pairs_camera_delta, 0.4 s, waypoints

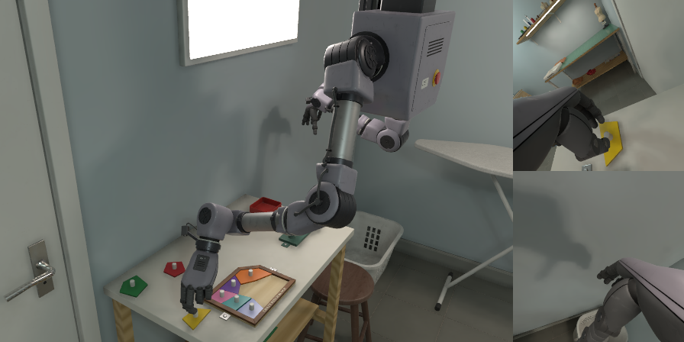R 233 -189 1897, -8 90 43, -24 -44 87, 96, tips 15 -12 123, 26 105 124, 5 106 125, -16 106 122, -40 102 103. L -160 338 1131, -2 91 41, 31 -38 87, 25, tips 15 -27 124, 22 -67 126, 5 -67 125, -11 -40 66, -27 -38 59. Base. Camera 1671, 2 -91 -41

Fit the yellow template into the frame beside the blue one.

R: position x=+0 y=+0 z=+0 | L: position x=+0 y=+23 z=+10 rotation rx=+0.0 ry=-0.1 rz=+0.3 grip=-11 thumb thumb_x=+0 thumb_y=-6 thumb_z=-1 index index_x=+0 index_y=+4 index_z=-1 middle middle_x=+0 middle_y=+4 middle_z=-1 ring ring_x=+0 ring_y=+0 ring_z=-1 little little_x=+0 little_y=+0 little_z=+0 | base forward=+0 left=+0 turn_left=+0.0
